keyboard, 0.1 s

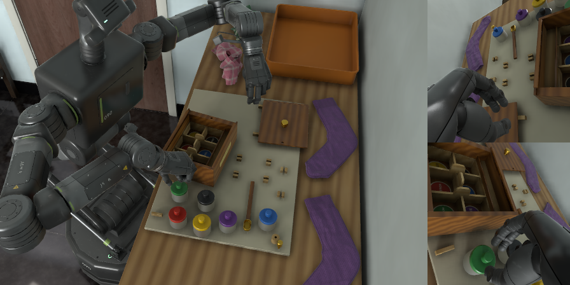R -106 975 727, -2 100 0, 88 2 47, 30, tips 15 24 125, 24 69 125, 7 69 126, -10 41 66, -21 39 60. L 114 911 1001, 0 100 0, -23 0 97, 16, tips 15 -32 124, 24 -63 125, 6 -62 125, -10 -40 66, -21 -39 59. Camera 1074, 0 75 66, 100 0 0

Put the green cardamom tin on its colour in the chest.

R> f8 x7 thumb 0 5 0 index 0 -5 0 middle 0 -4 0
